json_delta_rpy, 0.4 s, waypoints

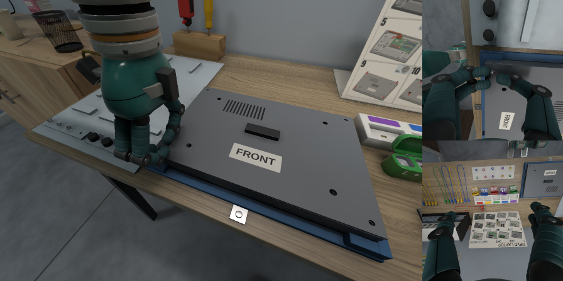R 398 -388 484, 0 0 -100, 0 100 0, 126, tips 0 -75 146, 12 74 147, -12 74 147. L 297 160 36, -4 0 -100, 100 -1 -4, 8, tips 0 14 130, 12 -13 131, -12 -10 130. Base. Head 22 49. Camera 179 29 236, 61 24 -75, 37 -93 0

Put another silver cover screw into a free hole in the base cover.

{"right": {"position": {"x": -0.1, "y": 0.1, "z": 0.2}, "rotation": {"roll": 0.1, "pitch": -0.1, "yaw": 0.0}}, "left": {"position": {"x": -0.2, "y": 0.6, "z": 5.0}, "grip": 0.08, "thumb": {"thumb_x": 0.0, "thumb_y": 0.2, "thumb_z": -1.1}, "index": {"index_x": 0.0, "index_y": 0.1, "index_z": 0.0}, "middle": {"middle_x": 0.0, "middle_y": -2.0, "middle_z": 1.0}}}
